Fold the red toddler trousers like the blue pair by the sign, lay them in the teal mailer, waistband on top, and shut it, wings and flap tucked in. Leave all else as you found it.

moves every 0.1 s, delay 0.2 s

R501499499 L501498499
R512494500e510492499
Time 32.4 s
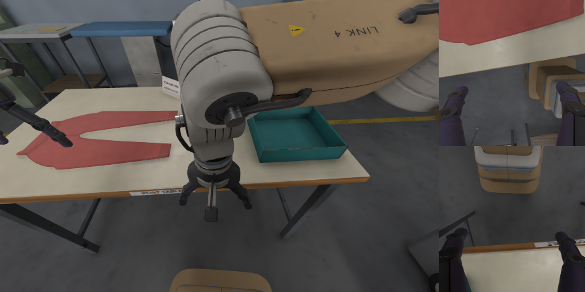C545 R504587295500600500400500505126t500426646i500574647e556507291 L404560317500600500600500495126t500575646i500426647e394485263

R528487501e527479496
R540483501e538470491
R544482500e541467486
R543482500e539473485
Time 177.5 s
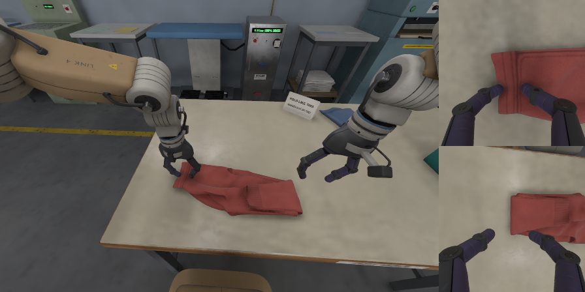C545 R566583310486599501401486505050t500467646i500533647e618501276 L478607328504600499599496484024t500521646i500480646e432513304

L500501499t500496500i500505500
Lt500496500i500505500
Lt500501500i500505500
Li500505500
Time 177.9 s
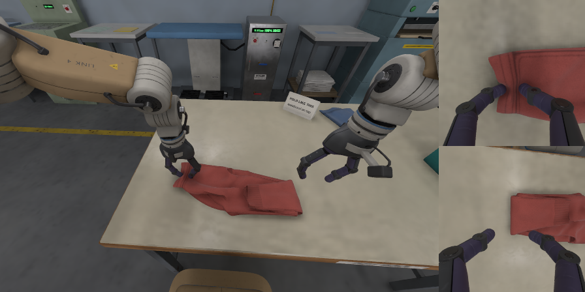C545 R566583310486599501401486505050t500467646i500533647e618501276 L479607328504600499599496485016t500518646i500485647e432513304

Li500505500
L499501498i500505500
Li500506500
Lt500501501i500506500
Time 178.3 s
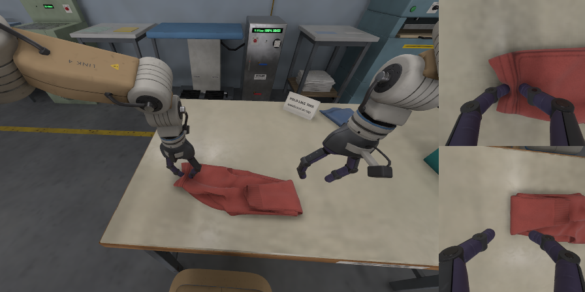C545 R566583310486599501401486505050t500467646i500533647e618501276 L479607328504600499599496485012t500518645i500490647e433513304

Li500506500
Li500507499
Lt500495499i500509496
Lt500482493i500526485
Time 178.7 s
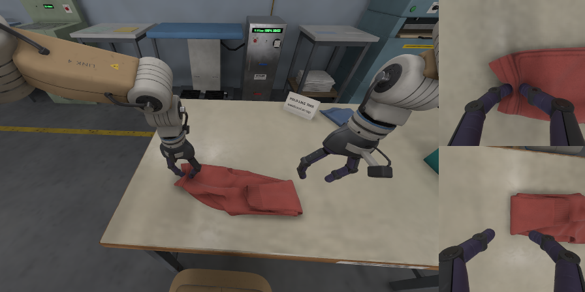C545 R566583310486599501401486505050t500467646i500533647e618501276 L479607328504600499599496485008t500519646i500494648e433513304

Lt500472486i500538471
Lt500469483i500541466
hold
Li500540467
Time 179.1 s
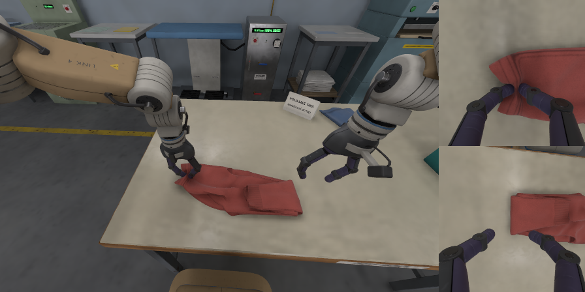C545 R566583310486599501401486505050t500467646i500533647e618501276 L479607328504600499599496485004t500517645i500497646e433513304

hold
L499498499
L500492498
L501486498500500501500
L501482498501500502500
L502480498501500502500
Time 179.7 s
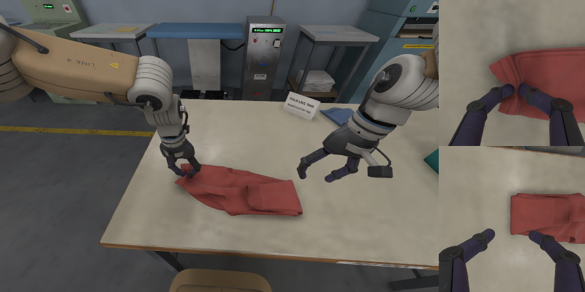C545 R566583310486599501401486505050t500467646i500533647e618501276 L479606328504600499599496485003t500517645i500497646e433512304

L504479498500500502500
L505478498500500502500
L506478498e512485493
L507478497e511486493
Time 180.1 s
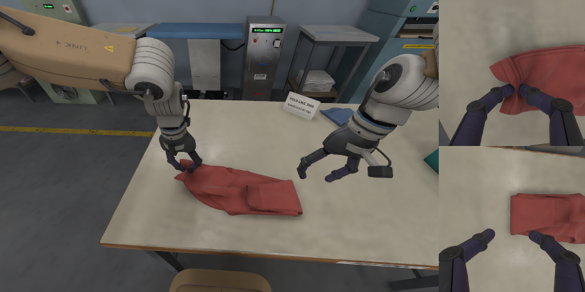C545 R566583310486599501401486505050t500467646i500533647e618501276 L480599328501600500599499485003t500517645i500497646e435508302

L509478497
R499499499 L511478497
L514479497
L515481496
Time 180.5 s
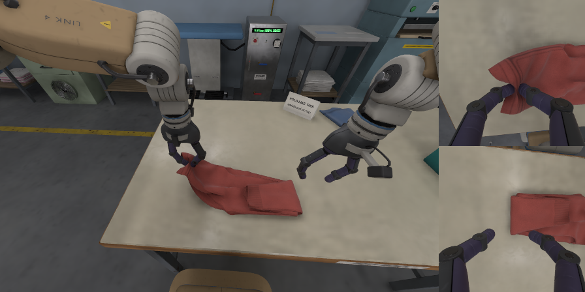C545 R566583310486599501401486505050t500467646i500533647e618501276 L484590327500600500599500485003t500517645i500497646e439502299

L515481496
L516482497
L516485497
L514487497
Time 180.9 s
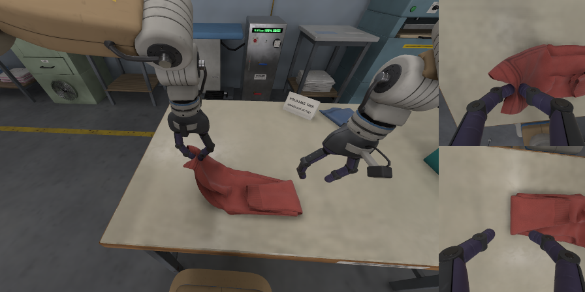C545 R566583310486599501401486505050t500467646i500533647e618501276 L490582326500600500599500485003t500517645i500497646e444498296

L512489497
L509492497500500500500
L504496498
hold
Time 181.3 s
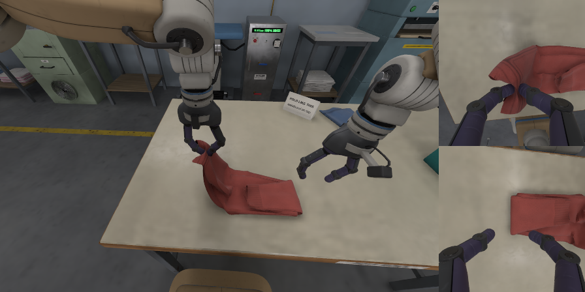C545 R566583310486599501401486505050t500467646i500533647e618501276 L496576325500600500599500485003t500517645i500497646e451496294

hold
hold
hold
hold
hold
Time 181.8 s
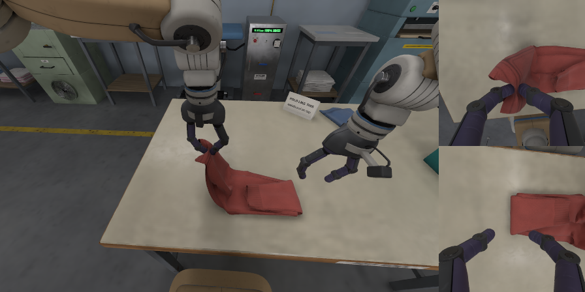C545 R566583310486599501401486505050t500467646i500533647e618501276 L498576325500600500599500485003t500517645i500497646e452496293

hold
L497499499 B500499500
L496499499 B500498500
L495499499 B500497500
L495498498 B500496500
L494498499 B500494500
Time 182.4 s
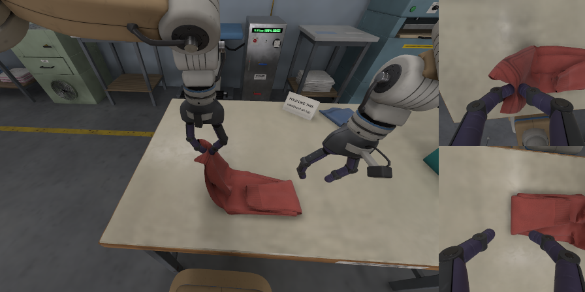C545 R566583310486599501401486505050t500467646i500533647e618501276 L497576325500600500599500485003t500517645i500497646e452496293

L493499499 B500493500
L492499499 B500493500
L490499499 B500492500
L489499500 B500491500
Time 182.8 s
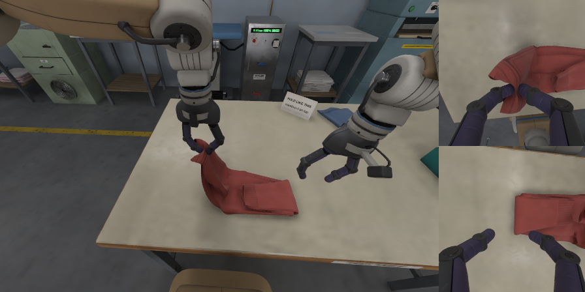C545 R566583310486599501401486505050t500467646i500533647e617501276 L495576325500600500599500485003t500517645i500497646e449495294

L489499499 B500490500
L488499499 B500489500
L488498499 B500488501
L487498500 B500488501
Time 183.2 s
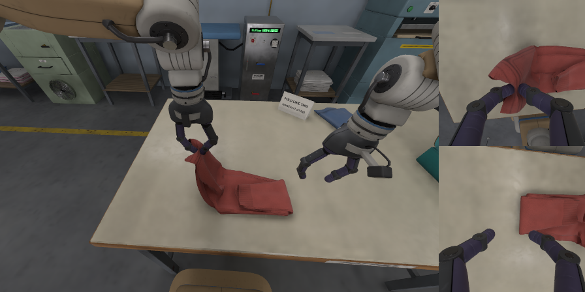C545 R566583310486599501401486505050t500467646i500533647e617501276 L491576326500600500599500485003t500517645i500497646e445495294

L486499500 B500487500
L485499499 B500486500
L485499499 B500485500
L485499500 B500485500
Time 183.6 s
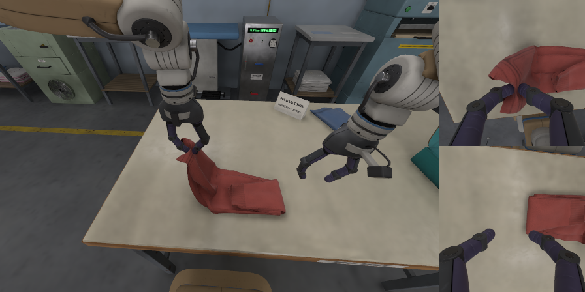C545 R566583310486599501401486505050t500467646i500533647e617501276 L486576326500600500599500485003t500517645i500497646e441494294

L484499500 B500484500
L483498500 B500484500
L483498499 B500484500
L483499499 B500484500
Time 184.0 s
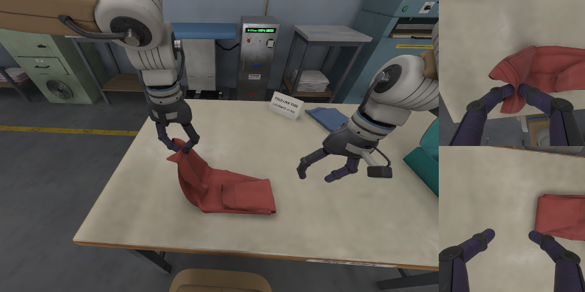C545 R566583310486599501401486505050t500467646i500533647e617501276 L479576326500600500599500485003t500517645i500497646e435494294

L482499500 B500483500
L482499500 B500482500
L483499500 B500482501
L482499500 B500482501
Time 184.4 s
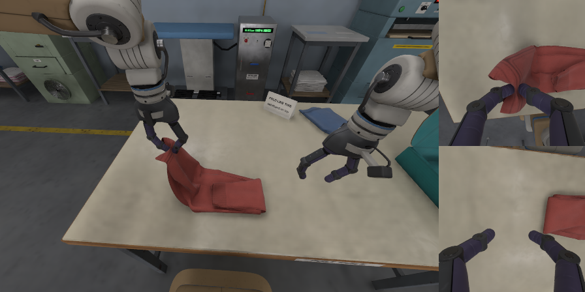C545 R566583310486599501401486505050t500467646i500533647e617501276 L472576327500600500599500485003t500517645i500497646e429494293

L482499500 B500482500
L482499499 B500482500
L481499499 B500482500
L482498500 B500483500
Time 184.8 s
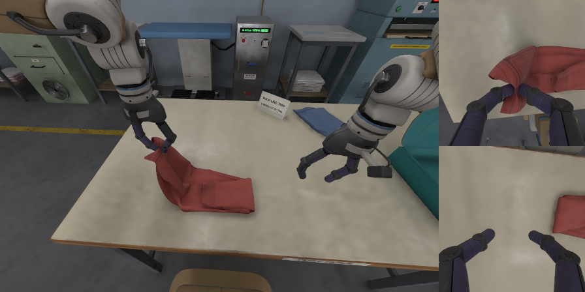C545 R566583310486599501401486505050t500467646i500533647e617501276 L465576327500600500599500485003t500517645i500497646e423494293

L482498500 B500482500
L483499500 B500482500
L483499500 B500483500
L483499500 B500484500
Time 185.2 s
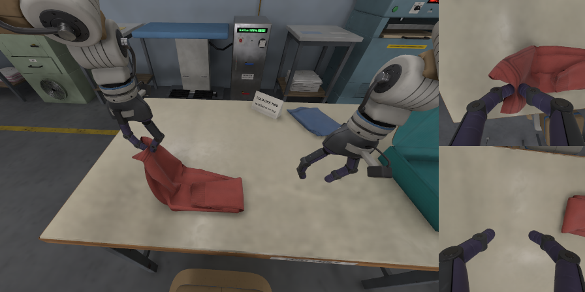C545 R566583310486599501401486505050t500467646i500533647e617501276 L458576327500600500599500485003t500517645i500497646e417494291

L483499499 B500484500
L483499499 B500483501
L485498500 B500484501
L485498500 B500485500
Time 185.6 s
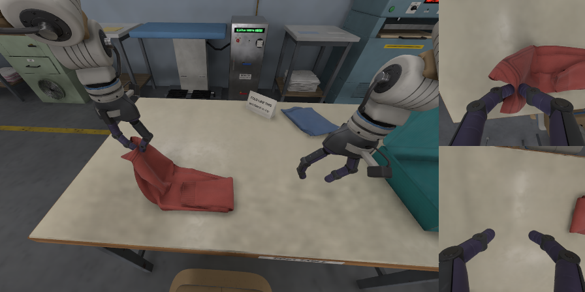C545 R566583310486599501401486505050t500467646i500533647e617501276 L451576328500600500599500485003t500517645i500497646e412494289

L486499499 B500486500
L486500499 B500486500
L487499500 B500486500
L488498500 B500487500
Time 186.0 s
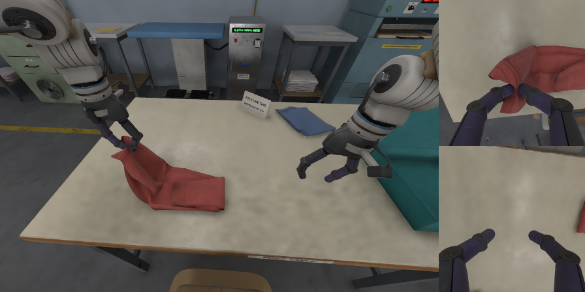C545 R566583310486599501401486505050t500467646i500533647e617501276 L444576328500600500599500485003t500517645i500497646e408495288

L489498499 B500488500
L489499499 B500489500
L490499499e499498497 B500490500
L490499499e499498498 B500491500
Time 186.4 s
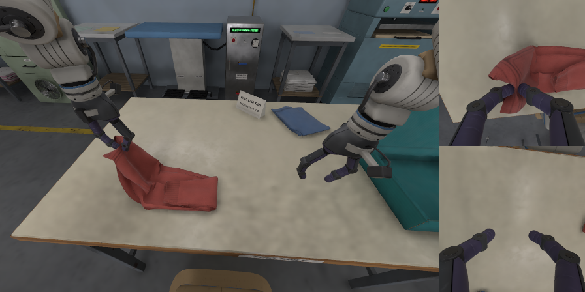C545 R566583310486599501401486505050t500467646i500533647e617501276 L439576328500600500599500485003t500517645i500497646e405495286

L492498499 B500492500
L492499500 B500492500
L493499499 B500493500
L495499499 B500494500
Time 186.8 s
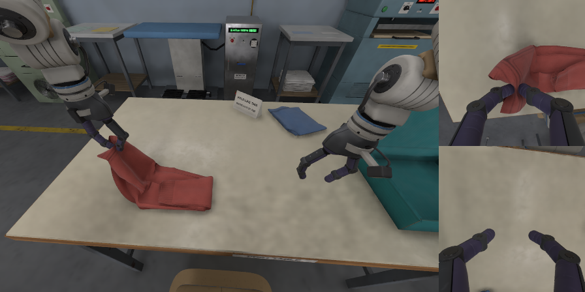C545 R566583310486599501401486505050t500467646i500533647e618501276 L436576328500600500599500485003t500517645i500497646e404495285

L496498499 B500496500
L497499499 B500497501
L497499499 B500497500
L498499499
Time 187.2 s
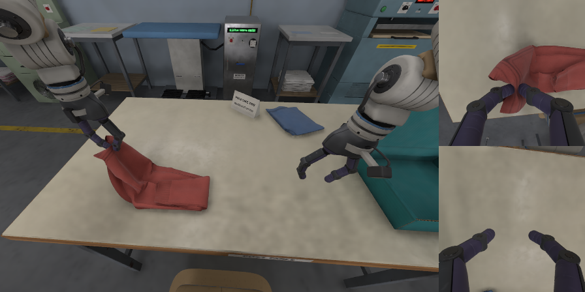C545 R566583310486599501401486505050t500467646i500533647e618501276 L433576329500600500599500485003t500517645i500497646e403495284

hold
hold
hold
hold
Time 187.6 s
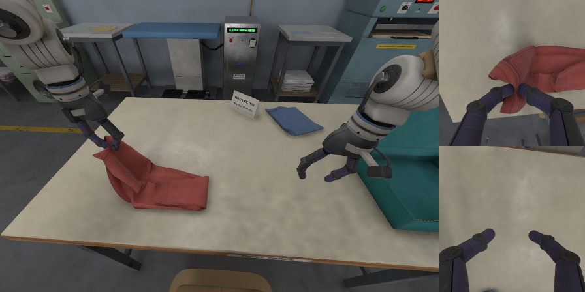C545 R566583310486599501401486505050t500467646i500533647e618501276 L433576329500600500599500485003t500517645i500497646e402495284

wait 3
Le499506505
Le497510507
L502498499
L507496498500500501500
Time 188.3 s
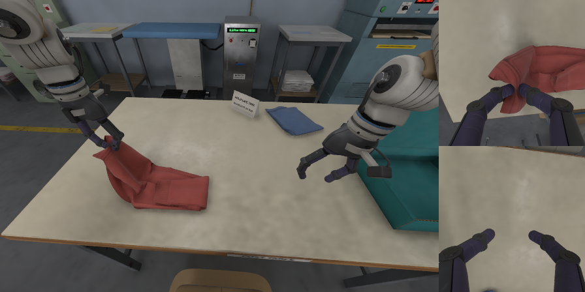C545 R566583310486599501401486505050t500467646i500533647e618501276 L433576329500600500599500485003t500517645i500497646e402496284

L512493497500500502500
L515492496501500502500e516491502
L517492496501500502500
L518492496500500503500
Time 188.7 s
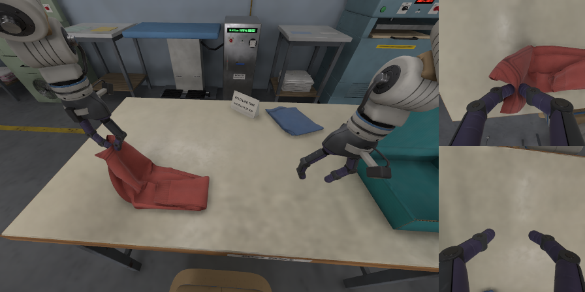C545 R566583310486599501401486505050t500467646i500533647e618501276 L435575328499600500599501485003t500517645i500497646e404496286

L520493496500500503500
L521494496501500503500
L522495496501501503500
L523497495500501503500
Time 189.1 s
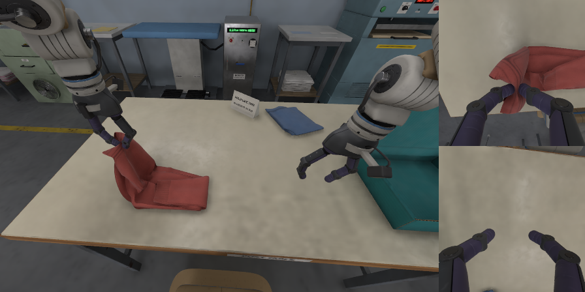C545 R566583310486599501401486505050t500467646i500533647e618501276 L443572327495600501599505485003t500517645i500497646e411493287

L523499495500500503500
L525500495501500503500
L526502495501500503500
L527504495501500503500
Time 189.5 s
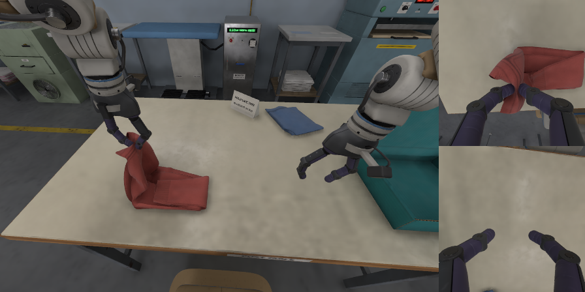C545 R566583310486599501401486505050t500467646i500533647e618501276 L452571326490599501598510484003t500517645i500497646e420491289

L526506495501500503500
L526507495501500503500
L525509494500500503500
L523510495500500504500
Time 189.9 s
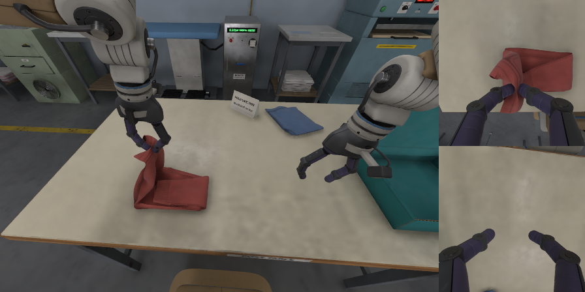C545 R566583310486599501401486505050t500467646i500533647e618501276 L463573325485599503598515485003t500517645i500497646e431491292

L522512495501500504500
L521515496501500503500
L519516496501500503500
L517518496501500503500
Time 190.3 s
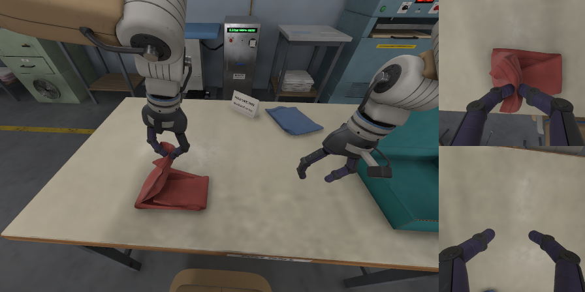C545 R566583310486599501401486505050t500467646i500533647e618501276 L473578323479598503597521485003t500516645i500497646e443494294

L515518496501501503500
L512518497501500503500
L510518497501500502500
L508517497501500501500
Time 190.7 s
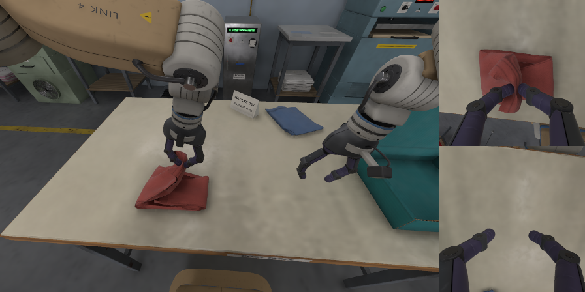C545 R566583310486599501401486505050t500467646i500533647e618501276 L481585322474597504595526485003t500516645i500497646e454499295

L506517497501500501500
L505516498
L504515498500500501500
L503513498500501501500
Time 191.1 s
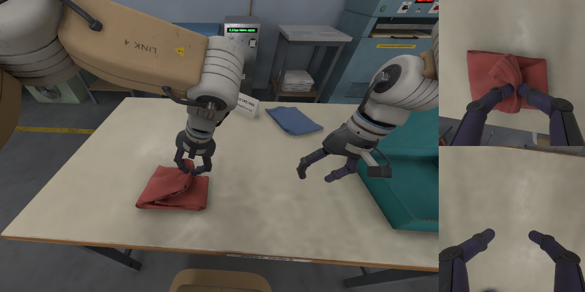C545 R566583310486599501401486505050t500467646i500533647e618501276 L485593321472596505595529485003t500516645i500497646e460505296

L502511498501501501500
L500505499
hold
L499499499500500500500
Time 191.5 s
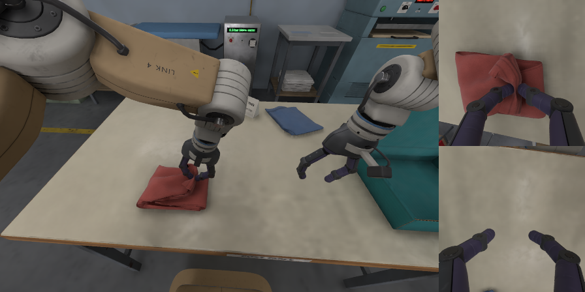C545 R566583310486599501401486505050t500467646i500533647e617501276 L487599321470595505594530485003t500516645i500497646e463509297

hold
hold
L500500498500500499500t500472485i500538469
L501500498500500498500t500483492i500522484
L502501499499500497500t500498499i500496497e498498500
